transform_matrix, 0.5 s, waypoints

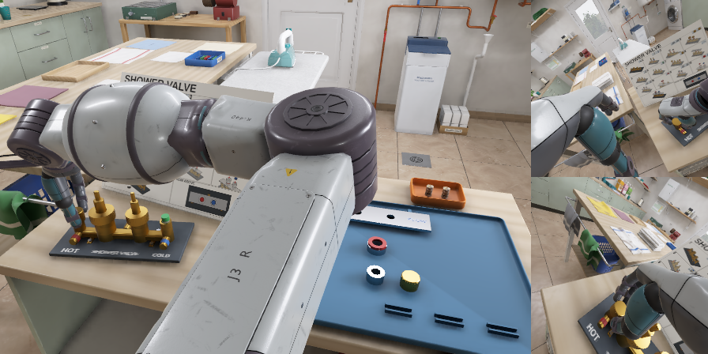R 725 191 71, 0 -2 -100, 85 53 -1, 31, tips 20 32 153, 35 83 154, 9 84 155. L 674 347 314, 0 0 -100, -100 0 0, 119, tips 21 14 152, 30 -130 154, 6 -130 154. Camera 165 -341 547, 84 19 -51, 22 -98 -1
right matrix: -0.527 0.850 0.003 0.725 0.850 0.527 -0.019 0.191 -0.018 -0.008 -1.000 0.071; gripper: 0.031; thumb: 0.020 0.032 0.153; index: 0.035 0.083 0.154; middle: 0.009 0.084 0.155
left matrix: 0.000 -1.000 0.001 0.674 -1.000 0.000 0.000 0.347 0.000 -0.001 -1.000 0.314; gripper: 0.119; thumb: 0.021 0.014 0.152; index: 0.030 -0.130 0.154; middle: 0.006 -0.130 0.154

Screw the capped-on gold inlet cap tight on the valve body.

right matrix: -0.836 0.549 0.004 0.725 0.549 0.836 -0.005 0.192 -0.006 -0.002 -1.000 0.071; gripper: 0.030; thumb: 0.021 0.033 0.153; index: 0.034 0.083 0.155; middle: 0.009 0.083 0.155
left matrix: 0.000 -1.000 0.000 0.673 -1.000 0.000 0.000 0.349 0.000 0.000 -1.000 0.314
